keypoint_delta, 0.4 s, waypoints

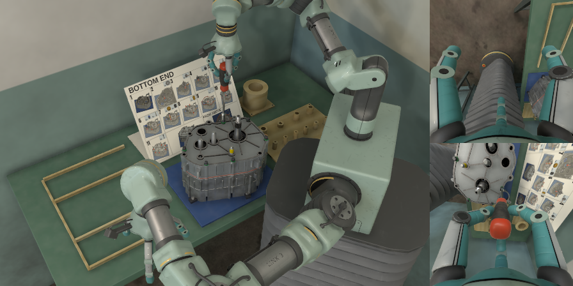R 36 910 1228, 0 100 0, -18 0 98, 26, tips 0 -22 147, 20 10 147, -17 9 146. L -139 983 647, 0 100 1, -85 0 52, 142, tips 0 82 146, 71 -41 147, -71 -41 147. Base. Camera 1295, 0 70 71, 100 0 0

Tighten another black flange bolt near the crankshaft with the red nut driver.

R500504500497500515504500486t501513495i486487492m505495497 L500500500t500500500i500500500m500500500 B500500500
